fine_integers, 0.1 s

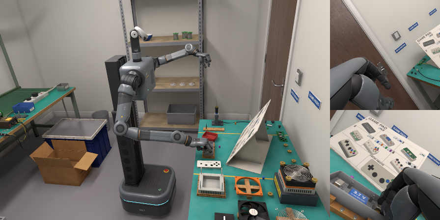R 566 -334 36, 52 7 -85, 85 1 52, 0, tips 23 45 81, 24 50 125, 6 44 75, -13 40 67. L 498 422 355, 37 -22 -90, -86 27 -42, 7, tips 16 -29 124, 25 -63 125, 6 -44 75, -13 -40 67. Base. Camera 645 -1534 910, -24 87 -44, 97 23 -8
56568,-33398,3580,19078,19635,6060,0,2324,4451,8054,2371,4975,12453,560,4394,7516,-1311,4038,6726,49779,42180,35539,-16883,23556,-5993,719,1624,-2946,12390,2491,-6264,12506,560,-4366,7471,-1312,-4040,6654,0,0,0

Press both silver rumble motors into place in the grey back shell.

56294,-33502,2904,19156,19669,5974,0,2364,4430,8027,2343,4454,12298,560,4367,7533,-1301,3957,6779,49849,42114,35520,-16886,23558,-5982,750,1633,-2948,12394,2462,-6207,12492,560,-4385,7427,-1322,-4051,6610,17,0,1
